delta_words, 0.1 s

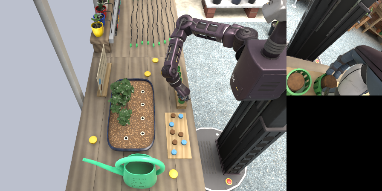R 219 990 721, 0 100 0, 87 0 -50, 22, tips 12 20 105, 21 53 106, 5 56 106, -9 35 49, -18 35 44. Base. Camera 1060, 0 80 60, 100 1 0

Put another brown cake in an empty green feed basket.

R right 0 open 6t500496500i499504500m500505500r500500500l500500500
